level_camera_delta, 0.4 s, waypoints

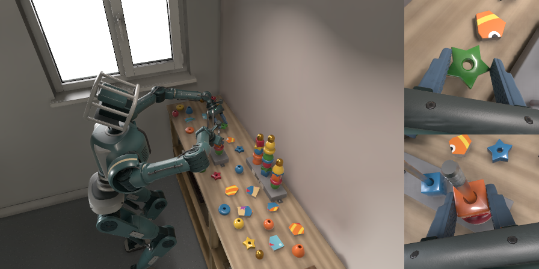R 66 1032 1219, 40 72 57, 82 0 -57, 37. L 102 1097 1457, 49 72 -50, -72 1 -69, 51. Base. Camera 1166, -2 63 78, 100 3 0

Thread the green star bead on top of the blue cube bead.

R500501500500500500520 L500474499500500500490 B500500500
